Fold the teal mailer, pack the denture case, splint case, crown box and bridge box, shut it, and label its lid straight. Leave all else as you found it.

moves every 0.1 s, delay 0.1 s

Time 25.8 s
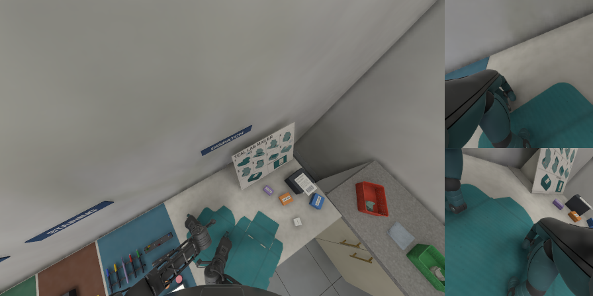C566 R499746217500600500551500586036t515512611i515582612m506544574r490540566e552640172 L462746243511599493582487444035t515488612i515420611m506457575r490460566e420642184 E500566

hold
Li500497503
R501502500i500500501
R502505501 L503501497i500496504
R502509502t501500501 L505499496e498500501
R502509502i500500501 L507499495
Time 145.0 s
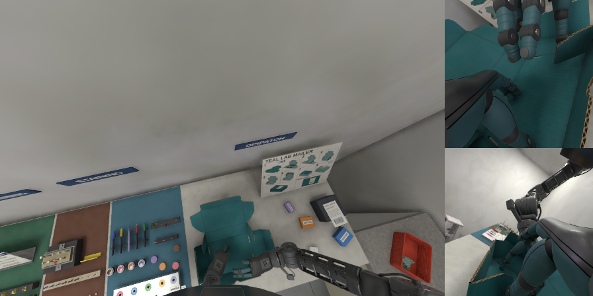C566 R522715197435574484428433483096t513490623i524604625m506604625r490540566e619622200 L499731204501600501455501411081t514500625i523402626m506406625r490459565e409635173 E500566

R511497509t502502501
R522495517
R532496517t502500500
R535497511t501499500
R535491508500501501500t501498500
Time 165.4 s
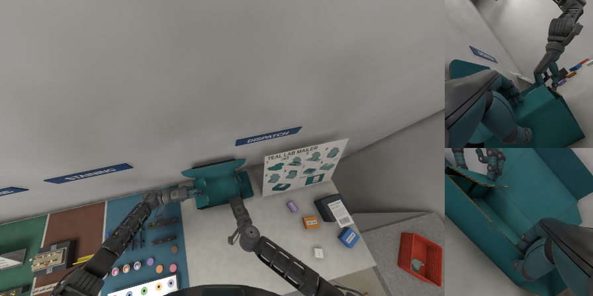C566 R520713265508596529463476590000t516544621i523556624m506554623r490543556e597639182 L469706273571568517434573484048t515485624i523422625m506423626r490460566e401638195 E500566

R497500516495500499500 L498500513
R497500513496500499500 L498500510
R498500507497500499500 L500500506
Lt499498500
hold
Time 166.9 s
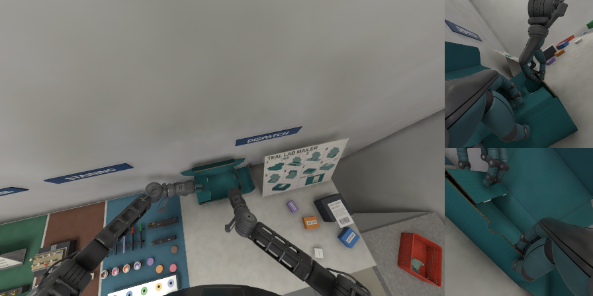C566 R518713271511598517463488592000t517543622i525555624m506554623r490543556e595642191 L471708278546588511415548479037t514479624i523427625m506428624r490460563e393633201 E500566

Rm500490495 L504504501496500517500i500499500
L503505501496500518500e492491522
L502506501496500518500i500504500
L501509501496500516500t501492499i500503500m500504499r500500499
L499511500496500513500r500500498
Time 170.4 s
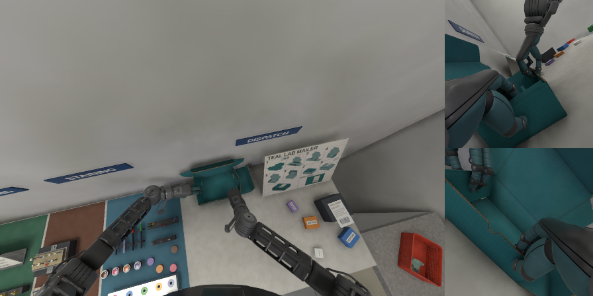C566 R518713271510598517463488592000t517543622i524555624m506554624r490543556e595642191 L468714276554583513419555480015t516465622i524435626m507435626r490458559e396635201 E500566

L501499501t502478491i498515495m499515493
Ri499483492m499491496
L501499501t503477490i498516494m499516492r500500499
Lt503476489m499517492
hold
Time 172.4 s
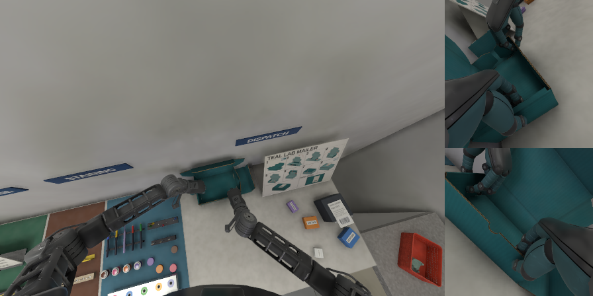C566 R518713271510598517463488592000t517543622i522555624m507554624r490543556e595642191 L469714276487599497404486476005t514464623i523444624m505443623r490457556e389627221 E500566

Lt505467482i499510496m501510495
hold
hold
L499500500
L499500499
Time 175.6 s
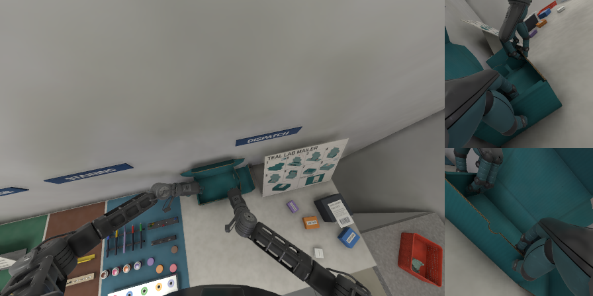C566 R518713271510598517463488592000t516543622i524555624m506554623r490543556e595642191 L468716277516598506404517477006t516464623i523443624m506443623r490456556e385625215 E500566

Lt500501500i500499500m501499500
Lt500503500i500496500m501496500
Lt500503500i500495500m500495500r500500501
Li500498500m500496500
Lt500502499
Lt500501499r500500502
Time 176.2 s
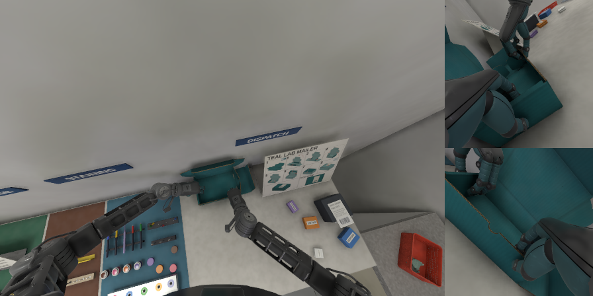C566 R518713271510598517463488592000t517543622i524555624m506554623r490543556e595642191 L469716277517598506404518477015t516468624i523438624m506438623r490456555e385625215 E500566

L498507497495500501500t500503500i500497501m500497501r500500504
L498503497489501502500t500504501i501495501m500496501r500503508
L499499497484501503500m500496501r500503511
L500497498482500504500i501497501r500502509
L501496499484500504500m500499501r500502510
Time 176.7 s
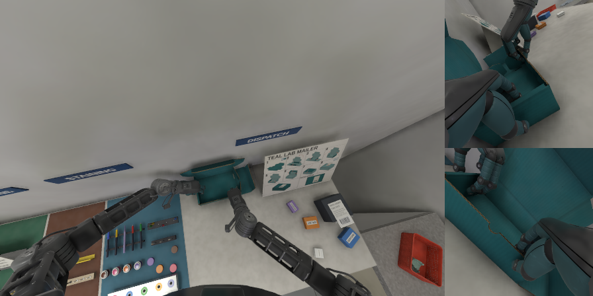C566 R518713271510598517463488592000t516543622i524555624m506554623r490543556e595642191 L468714276514599493404512476023t515472624i524434625m507434624r490459562e386625218 E500566

L501498499490500502500t500501501m500499501r500500509
Li500499500r500500509
hold
hold
L502504498503501506500t500494500i500506500r500499499
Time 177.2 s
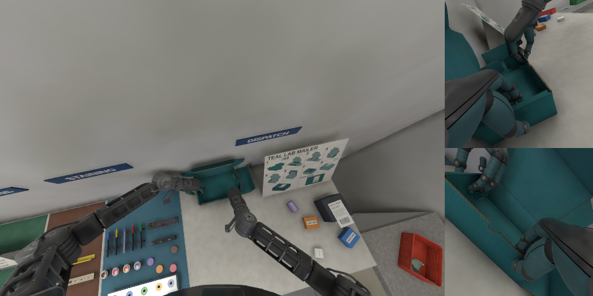C566 R518713271510598517463488592000t516543622i524555624m506554623r490543556e595642191 L468713276512598483404507474026t515474625i524432625m507432626r490461569e387624222 E500566

L503503497508501511500i500505500r500499498
L503502497510501513500t500494500i499501500r500499497
L502500498510500512500t500494500
L501499500507500508500t500495500
Lt500494500
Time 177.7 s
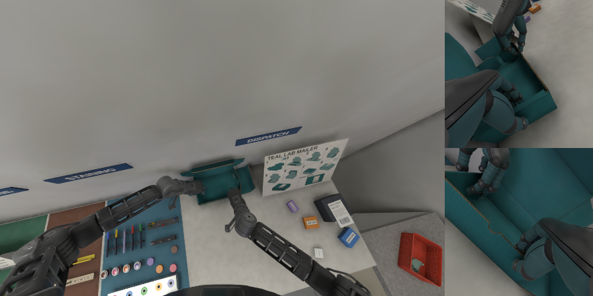C566 R518713271510598517463488592000t517543622i524555624m506554624r490543556e595642191 L469713275495600497403494475018t515466625i523434626m507432625r490460566e386623222 E500566

L499500501501500501500t500498499i500502499m500501499
Lt501486494i499509497m499508497r500500498
L501501500499500504500t503473487i498516495m499514495r500500497
L502501501498500507500t504465481i498520493m499517493r500500497
Lt504471484r500500497
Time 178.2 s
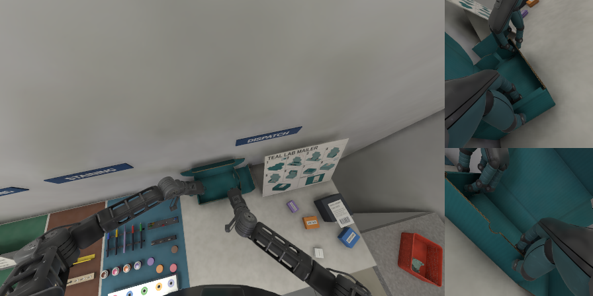C566 R518713271511598517463488592000t517543622i524555624m506554624r490543556e595642191 L468713275489599497404489475004t515458622i523439624m506439623r490460564e386624222 E500566

Lt504471484i498514495m500511495r500500497
Rt500527485i496483491m499491495 Lr500500497
Lr500500497
L502500500r500499497
L501503499502501494500
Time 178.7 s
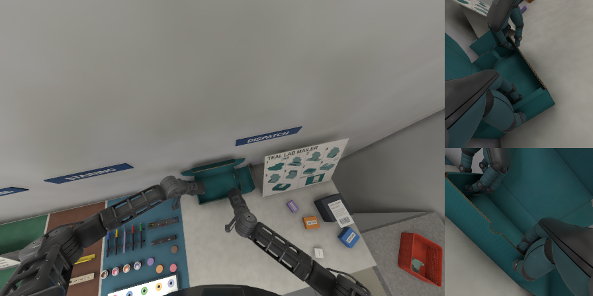C566 R518713271510598517463488592000t515543622i521556624m505554624r490543556e595642191 L468713275487599496404486475004t515458622i523440624m507439623r490460559e387625223 E500566

L500505499503500488500
L499507499503500488500r500499498
L500510499502500492500
L501513499501500496500
L501516499500500497500t504471484m499511495r500499499
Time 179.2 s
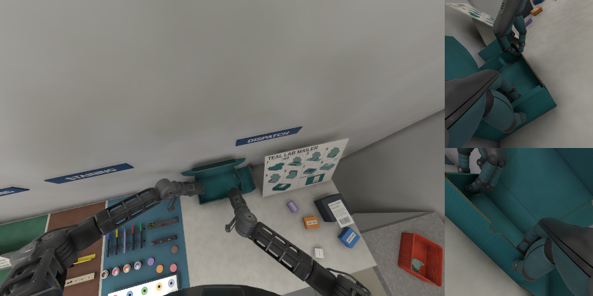C566 R518713274511598517464488592000t515543622i521556624m505554624r490543556e595642194 L469714279502600501403502475003t516457622i523440624m507440623r490458556e385623224 E500566

L501516499500500499500
hold
hold
L501516499
L501518499
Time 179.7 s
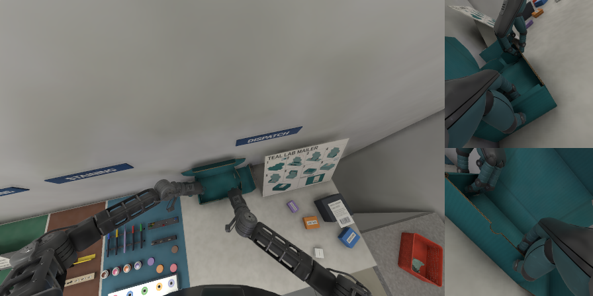C566 R518713274511598517464488592000t515543622i521556624m505554624r490543556e595642194 L469715279504600501403504475003t516458622i523441624m507440622r490457556e385623224 E500566

hold
Lt503477489i499509497m499507498
Lt501492497i500503499m500503499
L500516498t500501500i500499500m500499500
L500514498t500502500i500496500m500497500
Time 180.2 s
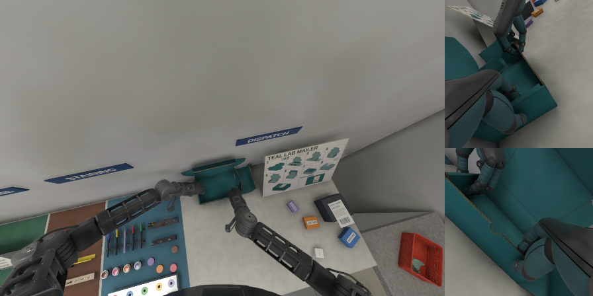C566 R518713271511598517463488592000t515543622i521556624m505554624r490543556e595642191 L469716276504600502403504475005t516461623i523441623m507441622r490457554e385624220 E500566

L498511497m500496500
Li500499500m500499500r500500502
Li500502500m500502500
Ri499483493m500489495 Lm500503500
Lt499496498
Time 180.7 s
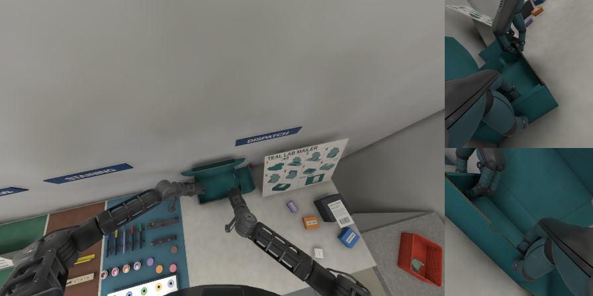C566 R518713271511598517463488592000t515543622i521556624m505554624r490543556e595642191 L470716276503600503403504475010t516465623i523439623m507439622r490457553e386624220 E500566

Lr500500503
hold
Li500499500m500499500
L497505496r500500504
L497500496
L498495497t500496499r500500504
Rt501526486i502483492m500489494 L499491498
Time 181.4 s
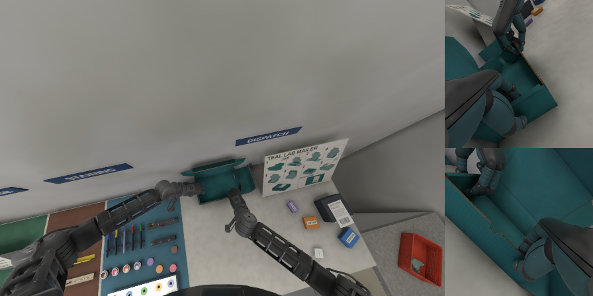C566 R518713271510598517463488592000t514543622i518556624m505554624r490543556e595642191 L469716276503600503403503475009t515463622i523439623m507440622r490457556e385624220 E500566

L500492500m500501500r500501500
Lr500500498
Ri494486493 L501499500
Lt500498499
Lt500507501i500495501m500495501r500501501
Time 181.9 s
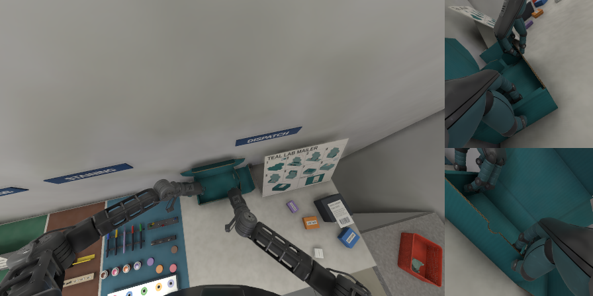C566 R518713271511598517463488592000t517542622i527555624m504553624r490543556e595642191 L469713275503600501403503474009t516463622i523439624m507440622r490457556e384623220 E500566

Ri497484492m501490494 Lt500512501i500492501m500492502r500502505
Lt500514502i500492501m500491502r500503506
Li500494501m500494502r500502506
Lt500504501r500501505
Lm500498501r500500504
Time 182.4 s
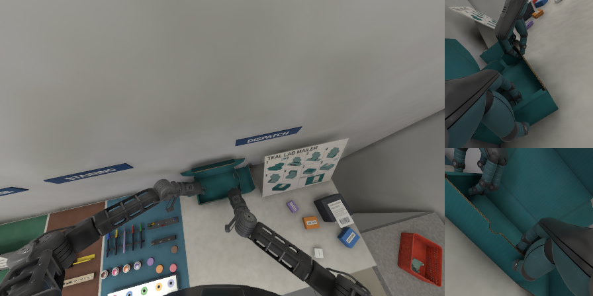C566 R518713271510598517463488592000t516543622i523556624m506554624r490543556e595642191 L469713275503600501403503475031t515476624i523431625m507431624r490460562e384623220 E500566

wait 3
Lt500501500
hold
hold
R501501493 L501500493500500499500
R503501484 L503499485500501498500
R506501471 L505498473498501498500e494495493
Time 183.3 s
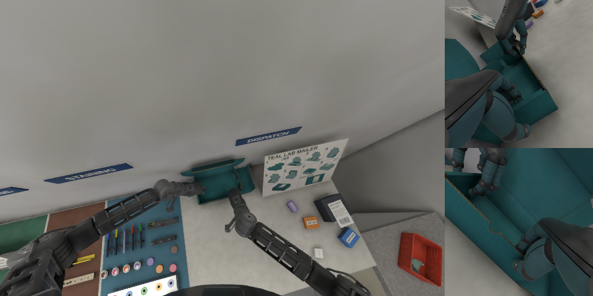C566 R518713271510598517463488592000t516543622i523556624m506554624r490543556e595642190 L469713275503600501403504475034t515478624i523429625m507429625r490460566e384623219 E500566

R509501461500500500500 L508498464495501498500
R510501453 L510498456493501498500
R512501448500501500500 L512498450492501498500
R512501445 L511499448492501498500
R512500445e513479467 L511499449493501498500e496499485
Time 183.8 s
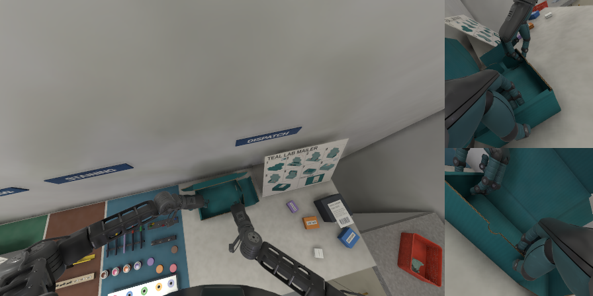C566 R523713254510598517464487592000t516544622i523556624m506555624r490543556e601636181 L474712259507599493403505476034t515478624i523429625m507429625r490460566e381621217 E500566

R512500446 L512499449493501498500e497499485
R512501446500501500500 L512500449493501498500t500495500i500504500m500505500e499501484
R512500449 L511500450494501499500e500502481
R511500452 L510500453e501502480
R509500459 L509500460498500500500t500492498i500504499m499503499e502502476
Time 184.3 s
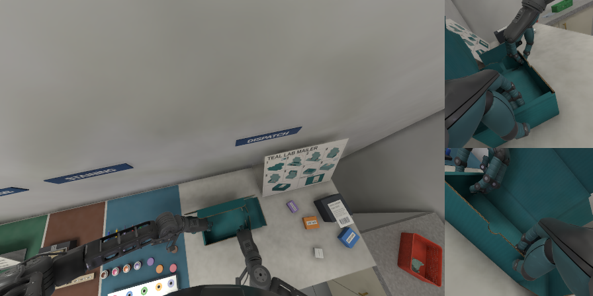C566 R529713227511598517465487593000t516544622i523556624m506555624r490543556e607625167 L480712233510598481403505477028t515475624i523432625m507432625r490460566e380621208 E500566

R507500468 L508500469t500501500i501500500m499500500e504503475
R504500482 L504500483t500492498i500504499m500504499r500500499e503503483
L502500494t501486496i499507498m500508497r500500497e501501493
Lt500503501i500499501m500499501r500500501e500500499
Lt500507502i500501501m500502501
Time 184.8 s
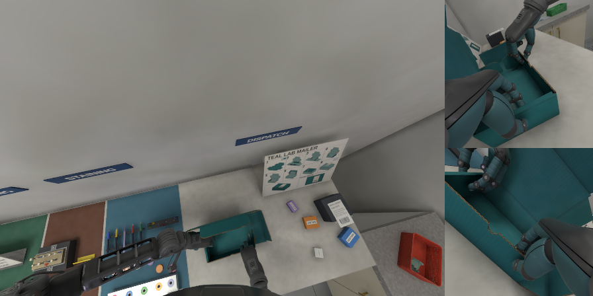C566 R532713210511598518465487593000t515543622i523556624m506555624r490543556e611620160 L483712216510597479403505477014t515466622i523437624m506438624r490460564e381622195 E500566

Lt500508502m500501502
Li500504500
Li500504500m500504500
Li500504500m500505500
Li500504500m500505500
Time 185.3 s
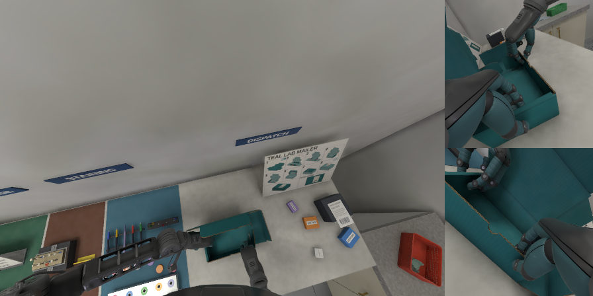C566 R532713214511598517465487593000t516543622i523556624m506555624r490543556e610620163 L483712220510597479403505477018t515472624i523439625m506441625r490460566e381622199 E500566

Li500505500m500505500
Li500505500m500505500
Li500505500m500500499
Lt500499500i500504500m500501499
Lt501490498i499504498m500505497r500500499
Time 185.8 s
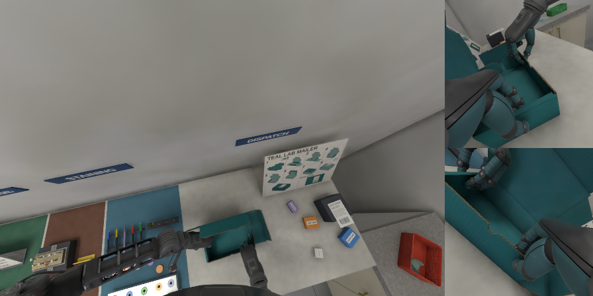C566 R532713214511598517465487593000t516544622i523556624m506555624r490543556e610620163 L483712220510597479403505477012t515473624i524445626m506446626r490460566e381622199 E500566

Lt502477493i498510495m499511495r500500497
Lt504467486i496515492m499516491
Lt504468485i496517492m498516491r500500497
R500501499t500520490i498487494m500491496 Lt504468485i496517492m499517491r500500497
Rt500507497i499496498m500497498 Li498518491m500518490r500500497
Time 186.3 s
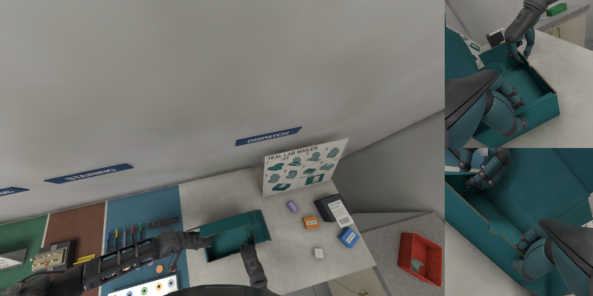C566 R532713214511598517465487593000t516544622i523556624m506555624r490543556e610620163 L483712220510597479403505477004t515466623i522447625m505448624r490460563e381622199 E500566

Rt500499500i500501500m500501500 Lr500500497
Rt499497500i500503500m500503500 Lr500500497
R500500500t499495500i500504500m500505500
Rt499483501i500514500m500514500r500498504 Li499517492r500499498
Rt499483502m500513501r500499505 L500500500500500500500
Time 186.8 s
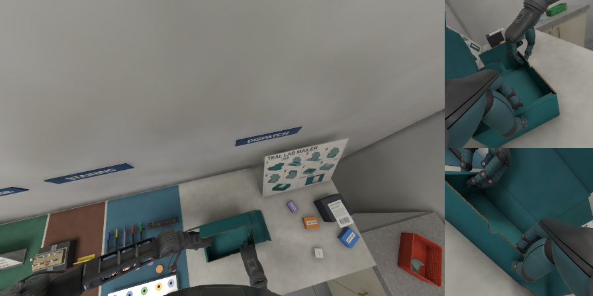C566 R532713214511598517465487593003t516541622i523559624m506558624r490543556e610620163 L483712220510597479403505477003t515466623i520448625m505448625r490460559e381622199 E500566

Ri500508501m500508501r500499505
Ri500501501r500499505 Lt503467485i496515493r500499498
Rt500498501r500499504
Rr500499504
Lt502467484r500499499
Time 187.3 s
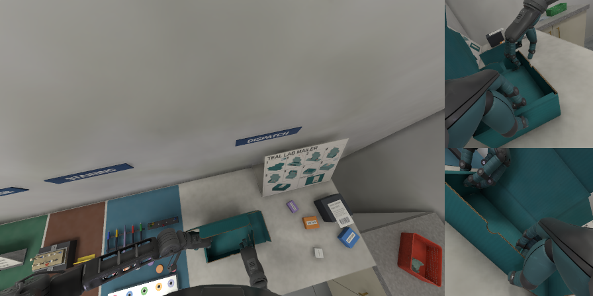C566 R532713214511598517465487593031t515524624i523570626m506570625r490541564e610620163 L483712220510597479403505477003t516467624i527449625m505449624r490458556e381622199 E500566

hold
hold
hold
hold
R501491500
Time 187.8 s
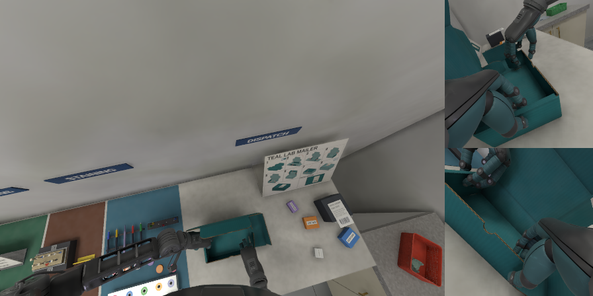C566 R532713214511598517465487593032t515523624i523570626m506570625r490541566e610620163 L483712220510597479403505477003t516467624i527449624m505449624r490457555e381622199 E500566

R501482499t500496500i500504500m500504500
R501472498500501500500
R501469499500500500500t500495500i500505500m500505500 Lt504466484i492514493
R503476502500493502500m500504500
R506487505500486503500
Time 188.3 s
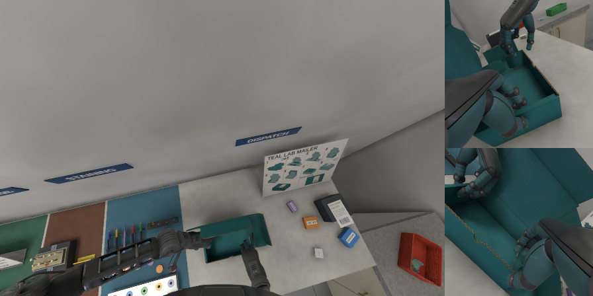C566 R532704213510598517465487593039t515520624i523574626m506574625r490541566e614616162 L483712220510597479403505477003t516467624i527449624m505449625r490457555e381622199 E500566

R508493507500482504500
R507494507500481504500
R508495507499481505500
R508496507499481505500 Li492515492m499517489
R508496508499482505500
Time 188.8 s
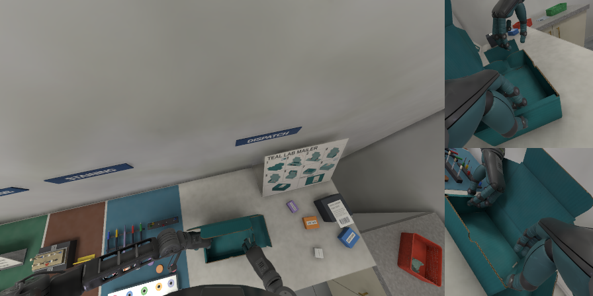C566 R535699216499598518441485579043t514518624i523576626m506577625r490541566e627608174 L483712220510597479403505477003t516467624i527450624m505449625r490457555e381622199 E500566

R508496507499482505500
R509496508499482505500
R510496508499481505500
R510496509500482506500
R510496509500482506500
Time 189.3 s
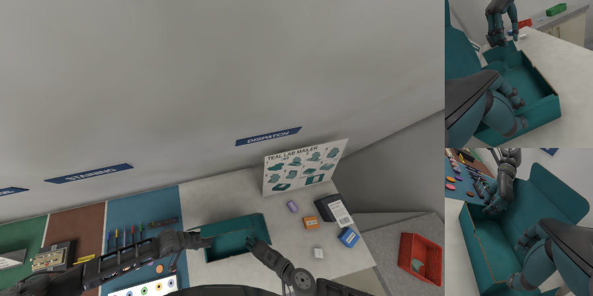C566 R538697220485598514420480556043t514518624i523576626m506577625r490541566e637600188 L483712220510597479403505478003t515467623i523449625m506449625r490457555e381622199 E500566

R510497508499484505500
R508497509499485505500
R509498508499486505500
R512499508499485505500
R515498511500483506500
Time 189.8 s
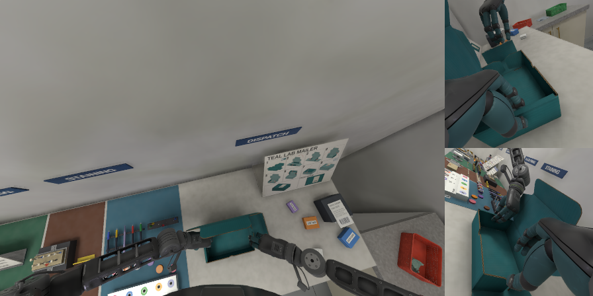C566 R543695224473596507409473532043t515518624i523576626m506577625r490541566e639596188 L483712220510597479403505478003t515467623i523449625m506449625r490457555e381622199 E500566

R518498515501482507500
R519499514501483508500
R521501515501484510500 Li496515493
R523503516500484511500
R525506516500485512500
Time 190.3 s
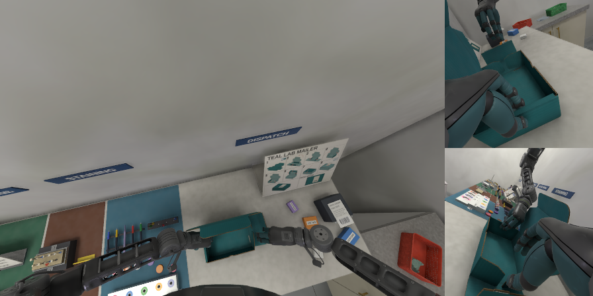C566 R551694230460592498408461504043t515518624i523576626m506577625r490541566e637599186 L483712220510597479403505477003t515467623i524449625m506449625r490457555e381622199 E500566

R525508516499487514500 Lt504466483i493516492
R525510514499490516500
R525512513499492517500
R525514511499494517500 Li497515493
R521513509499496515500
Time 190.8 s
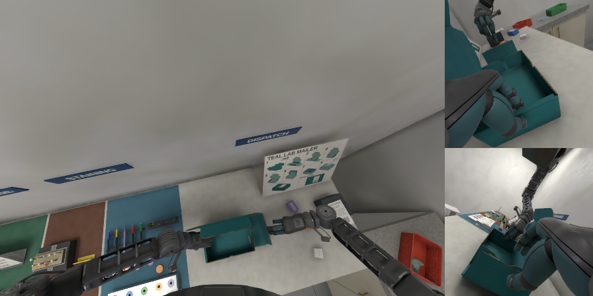C566 R563698238440579487422438487043t515518624i523576626m506577625r490541566e630614191 L483712220510597479403505478003t515467623i521448625m506449625r490457555e381622199 E500566

R512508505499497509500
Li503513494m498518488
hold
hold
R500500499 Lt503467484i497515493
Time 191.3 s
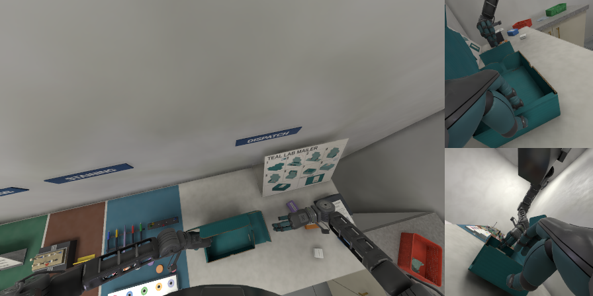C566 R569701240429569484433428484043t515518624i523576626m506577625r490541566e624622196 L483712220510597479403505478003t516467623i523448625m506449624r490457555e381622199 E500566

R500501499
R498511500500499501500 L500501500
R496523500499498502500 L500502500
R491529500499498503500
R489527499499498504500 L499502500
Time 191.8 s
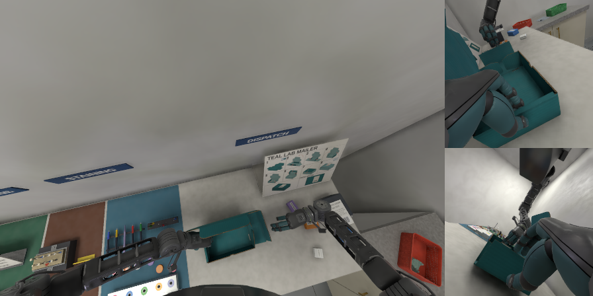C566 R567707240429568482434426484043t515518624i523576626m506577625r490541566e621625198 L483712220510597479403505477003t516467623i522448625m507449624r490457555e381622199 E500566

R486519498499499504500
R482512496499500504500
R480507494499500503500
R480504494500500503500
R482503495i501501500
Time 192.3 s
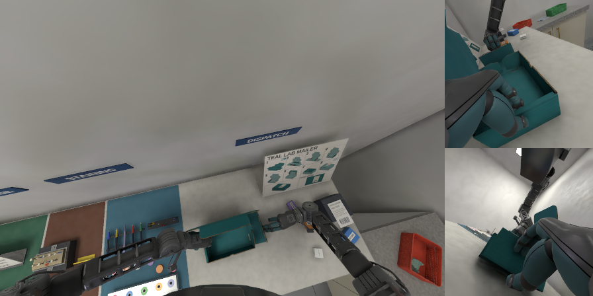C566 R559714238424562480440422484043t515518624i523575626m506577625r490541566e611634202 L483712220510597479403505478003t516467623i522448625m507449624r490457555e381622199 E500566

R485502496 Lt502467484i498514493
R487500497e500500498
R489497497i500502500
R490493498
R491491498
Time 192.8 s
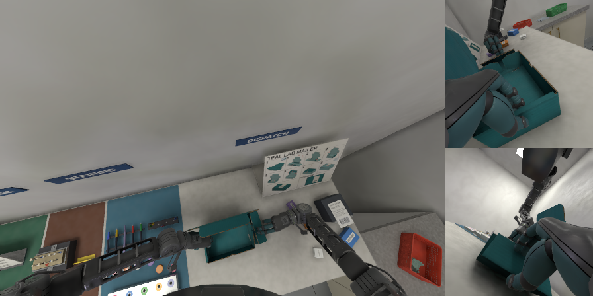C566 R552714236424561481441421484044t514518624i524576625m506576625r490541566e610635201 L483712220510597479403505477003t516467623i523448625m507449624r490457555e381622199 E500566

R494493498t501500500
R498497499i500499500
hold
hold
R493496499t500499500i500501500m501500501 Lt501467484i497513494
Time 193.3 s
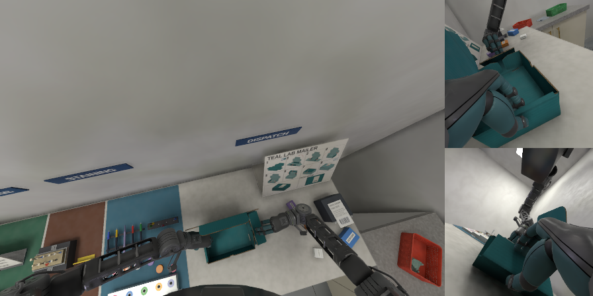C566 R550712236424562481441421484045t515517624i524576625m506577625r490541566e611634198 L483712220510597479403505477003t516467623i523448625m507449624r490457555e381622199 E500566

R487492497t500498500i500502500m501501501
R483489495500499499500m501502501
R484490495t500499500m500502500
R483491495500500498500
R482493495500500497500t500501500i500499500m499500500
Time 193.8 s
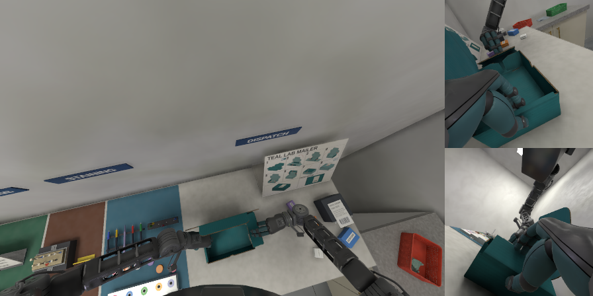C566 R544708234424562480440422483049t515515624i524578625m507579626r490541566e612632195 L483712220510597479403505477003t516467623i524448625m507449624r490457555e381622199 E500566

R481495495501500494500t500502500m499499500
R481498495502500493500
R488499496502500495500t500502500
Rt500502500
R499500500t500502500
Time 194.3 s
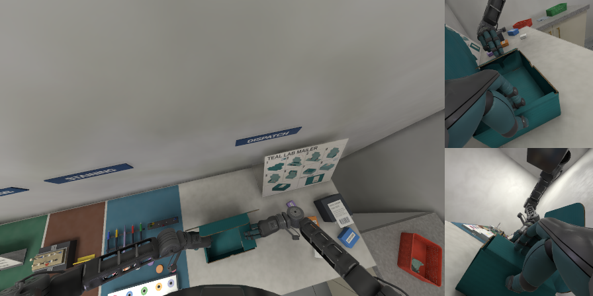C566 R536706232431570481433428482047t515516624i524577625m506578626r490541566e614631191 L483712220510597479403505477003t516467623i524448625m507449624r490457555e381622199 E500566

hold
R499501500500500499500i500499500m500498499
R497502499502500493500t500507500i500497500m500496499r500500499e508494500
R495502498503500487500t500508499i500496500m500496499r500500497
R495502498504500484500i500496499m500496499
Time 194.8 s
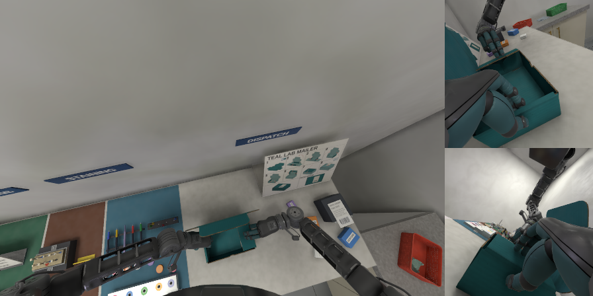C566 R536707232435574483428433481042t515519625i524575625m506576625r490541565e615630191 L483712220510597479403505477003t516467623i524448625m507449624r490457555e381622199 E500566

R495502498505500483500t500506499i500497499m500496499
R495503498505500483500t500503500i500499500m500498500
R495503498504500483500t500500501i500501500r500500502
R496504499504500483500t500497501i500502501m500501501r500500503
R496504499505500483500t500497500 Lt500467484i496512495
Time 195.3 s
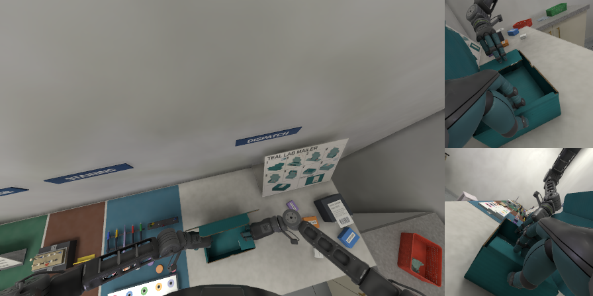C566 R534709231460591489412459476037t515521625i524573625m506573625r490541564e621624191 L483712220510597479403505477003t516467623i524448625m507449624r490457555e381622199 E500566

R496505499505500483500
R497506499505500483500t500501500i500495500
R499509500504500484500t501510498i499496499m500497499r500500499
R501511500504500486500t501510499r500500498
R504508500503500491500i500498499m500497499
